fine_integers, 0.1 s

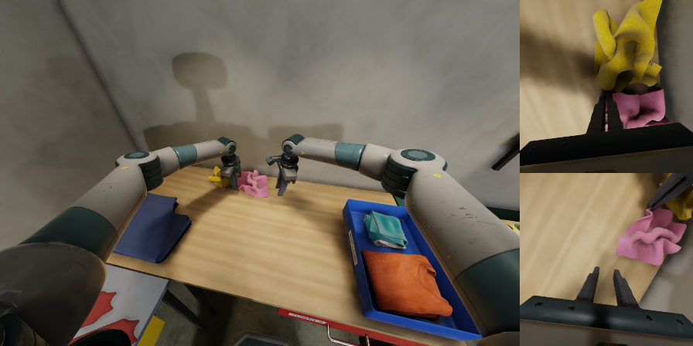R 714 17 84, 6 14 -99, 95 31 10, 34. L 762 252 18, 5 -5 -100, 99 -12 5, 6. Base. Camera 140 15 678, 75 12 -65, 16 -99 0
71360,1698,8446,-18097,-25136,-2293,3377,76175,25244,1761,23074,20349,71,559,0,0,0

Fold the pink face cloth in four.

71779,3017,7833,-18165,-25247,-2097,3377,76116,25312,1924,22649,20184,-658,401,2,12,4
